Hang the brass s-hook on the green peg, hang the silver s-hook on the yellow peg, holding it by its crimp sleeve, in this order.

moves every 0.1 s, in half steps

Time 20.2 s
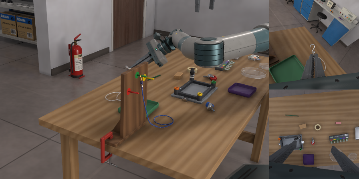C524 R602595744500600500572500570128e683541768 L500647632419559506471451582005e572595545

L596476410503528556500e618474377
L600480412502528552500e624470389
L602482411500528548500e627466400
L600484410497528545500e631464412
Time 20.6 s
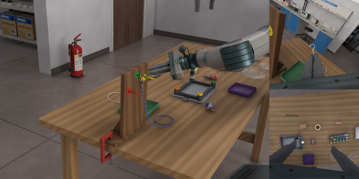C524 R602595744500600500572500570128e683541768 L515644617407532520500446584005e592591526

L595486402493526543500
L580488394485526540500
L565492386476526539500
L542494380466528540500
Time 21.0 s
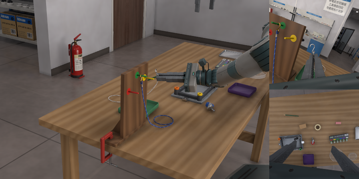C524 R602595744500600500572500570128e683541768 L529642600406511532524454586005e614584514

L524498380458530539500
L503502389452532538500
L488506401452532534500
L471508421457526527500
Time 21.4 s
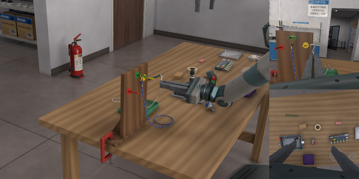C524 R602595744500600500572500569128e682541768 L530643581412501547546483587005e629578510

L459508442468516522500
L466504466481508512500
hold
L495496495496500502500
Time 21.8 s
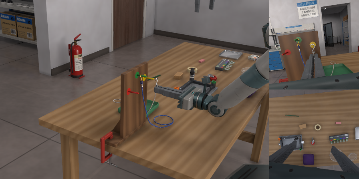C524 R601595744500600500572500570128e682541768 L524644574415500553553499585005e627577510

hold
hold
hold
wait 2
L502498502
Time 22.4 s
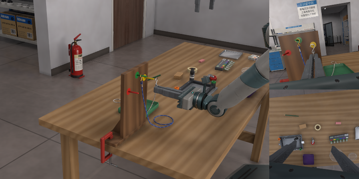C524 R602595744500600500572500570128e682541768 L524644574415500553553500585005e627577510

hold
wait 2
L495496505
L487496510
L478498517500502502500
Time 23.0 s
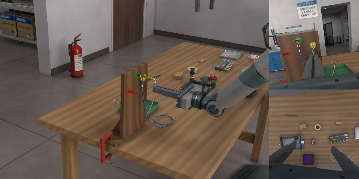C524 R602595744500600500572500570128e683541768 L523644575415500553553500585005e626578511

L472500519
L468502522
L468502522
L480502514
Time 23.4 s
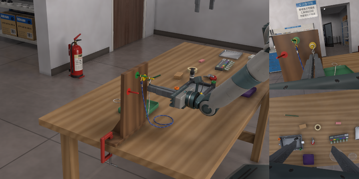C524 R601595744500600500572500570128e683541768 L517645578416499554554500584005e621580512

L491502507
hold
L502500502
hold
hold
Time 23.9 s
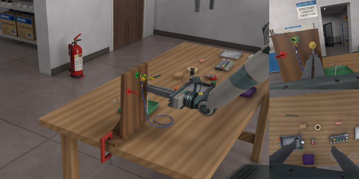C524 R602595744500600500572500570128e683541768 L516645579416499554554500584005e619581512

hold
L502498500500500498519
L506498497
L517498490500498498500
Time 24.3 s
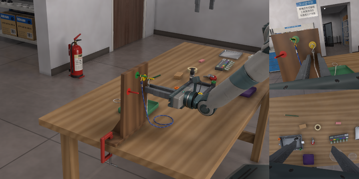C524 R602595744500600500572500570128e683541768 L516646579416500554554500584024e619581512

L536498480e529490491
L562498462e549484486
L586496448
L601496438
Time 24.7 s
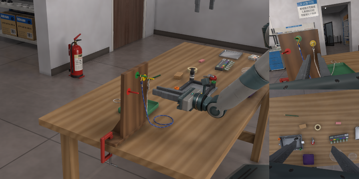C524 R602595744500600500572500570128e683541768 L526646572415500553553500585024e626578510

L602496440
L575498457
L542498477
hold
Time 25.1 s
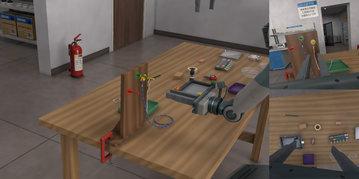C524 R602595744500600500572500569128e682541768 L537646566415500553553500585024e635573509

hold
hold
hold
hold
